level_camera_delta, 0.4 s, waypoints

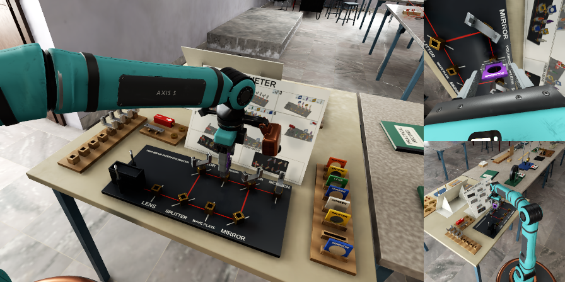R 59 481 545, 0 100 1, 36 -1 93, 68. Base. Camera 580, 2 61 79, 100 -3 0

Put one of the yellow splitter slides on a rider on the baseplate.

R500487500
